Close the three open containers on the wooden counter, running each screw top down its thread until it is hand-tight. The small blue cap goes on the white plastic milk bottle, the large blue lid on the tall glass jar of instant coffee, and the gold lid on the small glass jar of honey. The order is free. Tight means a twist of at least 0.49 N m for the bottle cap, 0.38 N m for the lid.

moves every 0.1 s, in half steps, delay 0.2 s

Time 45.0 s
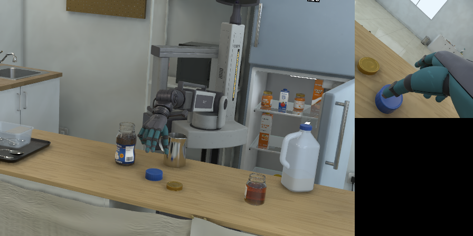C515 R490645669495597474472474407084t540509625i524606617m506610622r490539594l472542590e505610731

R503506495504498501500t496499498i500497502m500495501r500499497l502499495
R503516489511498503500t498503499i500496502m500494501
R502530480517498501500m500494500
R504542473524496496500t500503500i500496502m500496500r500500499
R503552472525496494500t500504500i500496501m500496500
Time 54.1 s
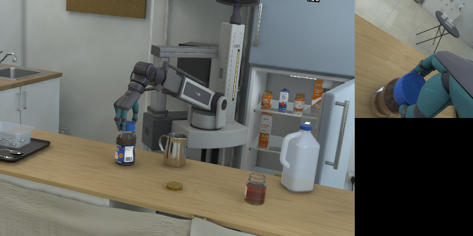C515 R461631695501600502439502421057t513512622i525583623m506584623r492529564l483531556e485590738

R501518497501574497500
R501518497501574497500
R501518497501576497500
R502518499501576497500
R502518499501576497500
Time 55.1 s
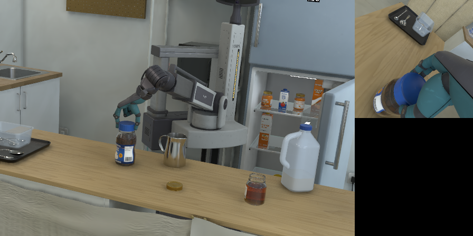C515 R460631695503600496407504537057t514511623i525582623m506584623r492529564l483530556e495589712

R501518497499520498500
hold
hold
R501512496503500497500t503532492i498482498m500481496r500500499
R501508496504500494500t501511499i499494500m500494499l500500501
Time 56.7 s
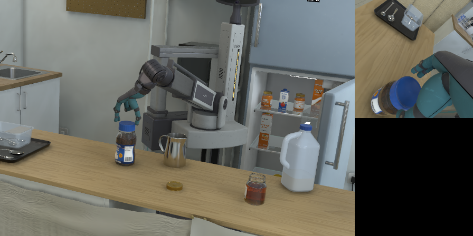C515 R460625695505600499409505542079t515501622i524593622m506595623r492529569l482531562e493583708

R504500499498392501500i500501500r500501503
R502500499496392501500l500501502
R502500499496394501500r500501502l500501502
R502500499496394501500l500501502
R502500499496394501500
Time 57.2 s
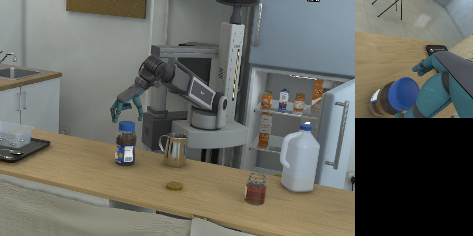C515 R460624694503600503411504454086t515497622i524597621m506598623r492531577l482531569e492583729

R502500499496394499500
R501500497496396499500
R501500497497402499500
R501500497497412499500
R500500500497430499500
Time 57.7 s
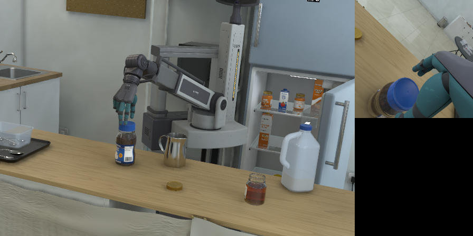C515 R460624694499600502485502401086t515497622i524597621m506598623r492531578l482532570e475584739

R502500499499450498500
R502500499501472497500
hold
hold
hold
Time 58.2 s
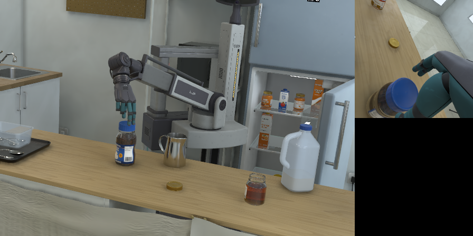C515 R460624694498600500540501408086t515497622i524597621m506598623r492531578l482532570e462583735

R501518504499502498500t500503500i500497501m501497500
R499532509499502496500t500505500i500495501m501496500
R500532506m500496500
R501522502t500505500i500496501m500495500
R502512499t500504500i500496501m500495500
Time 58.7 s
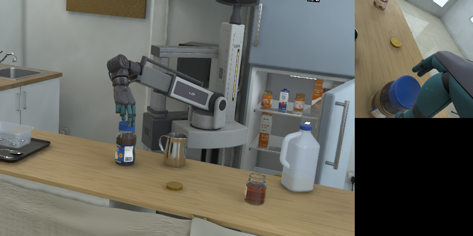C515 R460627695500600500540500408081t515499622i524595622m507596623r492531578l482532570e461586737

Rt500504500i500493501m500495500
Rt500503500i500495501m500495500
Rt500503500i500501500m500495500
Rt500503500i500502500m500495500
Rt500503500m500495500
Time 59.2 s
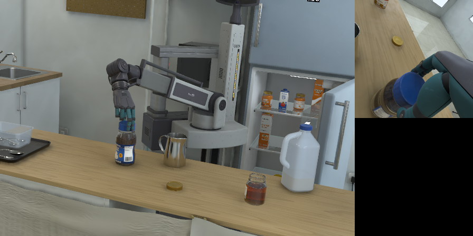C515 R460630696501600500539500408068t515505622i524588623m506589623r492531578l482532570e461589737

Rt500503500i500501500m500500499
Rt500503500m500501500
Rt500506500i500497501m500496500
Rt501521497i499488501m500486498r500499496l501499498
R501502497t503535492i499481501m499478496l502499496
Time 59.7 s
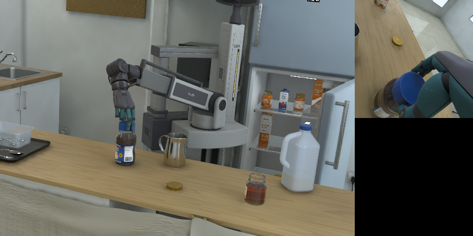C515 R460631696501600500539500408064t515510622i524591623m506588623r492531578l482532570e461589737

Rt503539489i498480500m499477495r500499496
R502502499t503540488i498481500m500477495r500499496l502500496
Rr500499496l501499496
Rr500499496l501499496
Rr500499496l501499496
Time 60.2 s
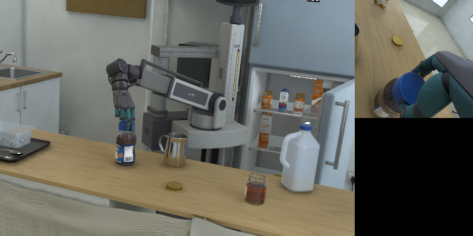C515 R460631696501600500539500408058t515512622i524586623m506585623r492530574l483531565e461589737

Rr500499496l501500497
Rr500499496l501500497
R502506499r500499496l500500498
R502510499r500499496
R501512497
R499514498r500500497l500501499
R500516500500502500500
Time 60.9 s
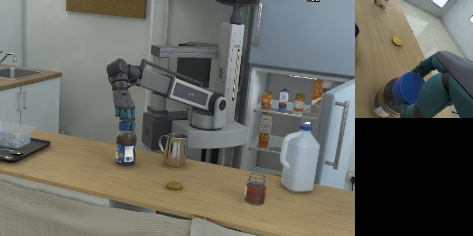C515 R460631696501600500539499408058t515512622i524586623m506585623r492528567l483530558e461589737

R500516500500516500500
R499516498502532499500
R499518498503552501500i498480500r499501498
R500518500503566501500
R502516499502572499500
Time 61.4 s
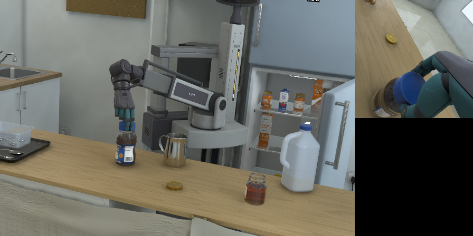C515 R460631695501600499525499403058t514512622i524586623m506585623r492528565l483531557e463590738

R499516498502574499500
R499518498503574501500
R500518500503572501500
R500518500502572499500
R499516498500574500500
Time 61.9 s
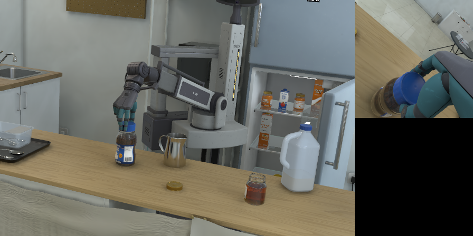C515 R460631695501600500463500407059t514512622i525587623m507585623r492529564l483531557e479590741

R501516497502574499500
R502518499502574499500
R500518500502574499500
R499518498501574497500
R499518498501568497500
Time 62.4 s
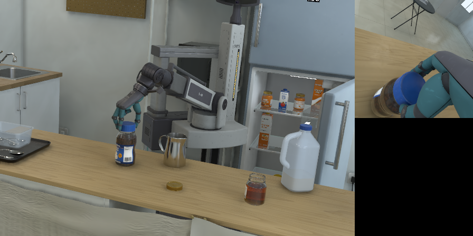C515 R460631695501600498414500449059t514512622i525587623m507585623r492529564l483531557e491590734

R499518498499560498500
R500516500499548498500
R502516499501536497500
R502518499502520499500
R502518499502508499500
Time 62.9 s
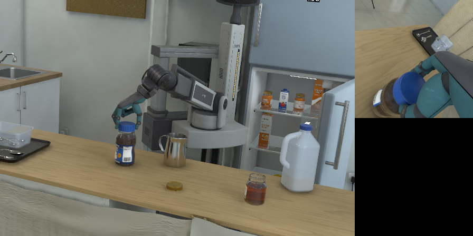C515 R460631694502600496400502498059t514512622i525587623m507585623r492529564l483531557e496590722

hold
hold
R503512497504502499500t502521496i499490500m499488498r500500499
R503508497508502497500t499500500i501500500m500501500r500499500l499500500
R503504497506500498500t500499500i500501500r499500500l499500500
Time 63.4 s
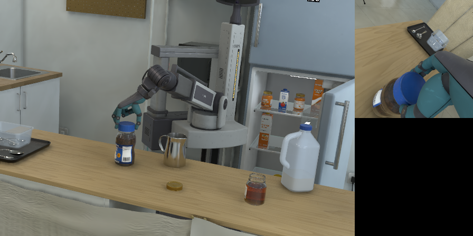C515 R460631695501600497400501504059t514512622i525587623m507585623r492529564l483531557e496590720

R502502499t500499500r500501500l501500500
R502500499t500499500i499500500m501500500r500501500l501500500
hold
R503490497t500496500i500504499m500504500l500500501
R503480497t501490500i499510498m499509500r500501504l500500505
R502470499t501488500i499514496m499512500r500501506l500500509
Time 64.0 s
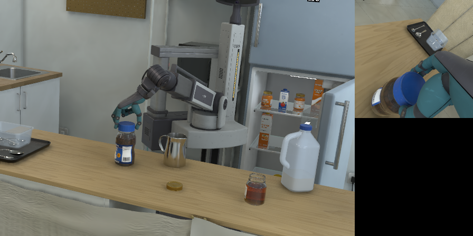C515 R460631694502600500400502504064t513509622i525590623m507588623r492529564l482531556e496589718

R502466499501498504500t501488500m499511500
R507474496500490525500t501491500i500505498m500507500r500500506l500501507
R512482492501478546500t501495500r499500506
R513484489499466547500l500502504
R511482490497462535500r500501503l500501502
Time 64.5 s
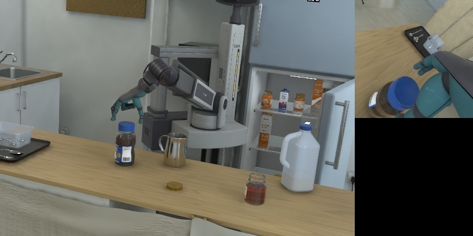C515 R460624694496600500400496501093t515495622i524604619m506601623r492530572l482531565e499585719

R508484491495464523500i500499501r500501502l500501502
R506488492496472514500l500500503
R504492494498484507500i500498501
hold
hold
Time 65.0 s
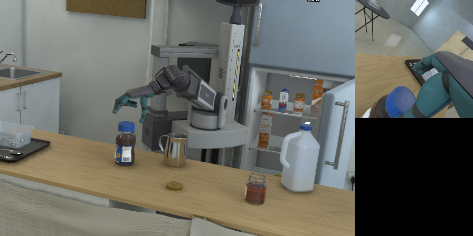C515 R461620692469595491409468474093t515493622i524603619m506602623r491531578l482532569e509591729

hold
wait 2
Rt517508502i500507497m500503500r500501501
Rt546536497i501520490m499515497r499506514l500501505
Rt558565480i502531480m499530489r493546539l492521526
Rt538584461i502529478m498535482r492585530l481558529
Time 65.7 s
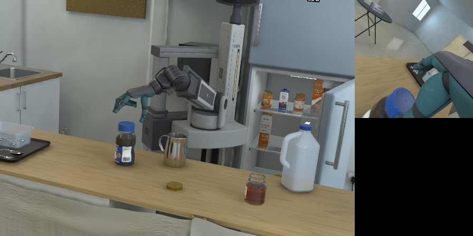C515 R461619692468594490410467472093t519494623i524603619m506603623r491531578l481532571e509591729

Rt499578456i501517485m499531479r493595502l479578508
Rt479552468m499518485l486563489
Ri500504495m500509491l495535480
Rt491509494r500509492l500513489
R501504497t496503499r500507492l500506494
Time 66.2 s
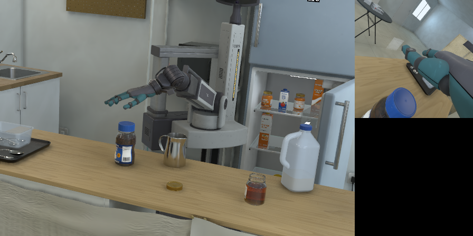C515 R461619692468594490410467472032t566595580i526637596m505646601r483629605l461606594e509591729

R497520491495500504500m500501499
R490538482492498507500r500504496
R484560476491498511500l500501499
R479576473492500515500
R482588478496500514500t501500500m500501499
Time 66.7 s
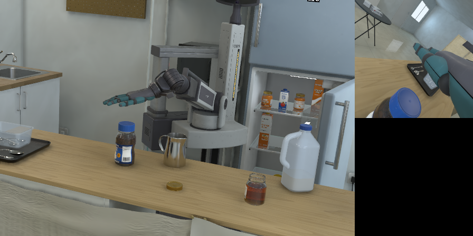C515 R460623690466593487411464472026t556604574i526640592m505650597r483641593l460620581e509595729

R489586485497500509500r500500499
R495566491497500505500r500499500l500499500
R499542496
R501530497t499500500
R502526499
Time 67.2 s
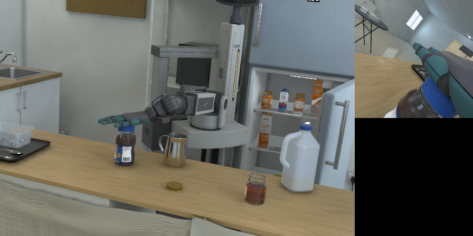C515 R456643685457589483415454474027t556604574i526640592m505651596r483641592l460621581e508616727

R501524497500500500500r500500501
Rr500501500
Rl500502498
hold
Rr500501499
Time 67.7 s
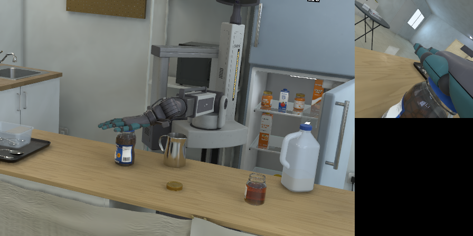C515 R456646686458590485415456472027t555604574i526640592m505651596r483641593l460620581e508617726

R497526499l500499501
R497532499l500499501
R496534499493508504500l500499501
R494532500493514504500l500499502
R489532499492522507500
R490532501492528507500l500499502
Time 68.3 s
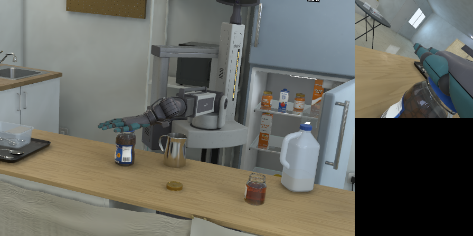C515 R456646686459590487414457473027t555604574i526640592m505651596r483643591l460621580e508617726

R490532501492530507500r499499500l500499502
R490532501492530507500
R490532501492528507500r499499500
R492532501492526507500r500499501l500499501
R492534501494522506500r501499502
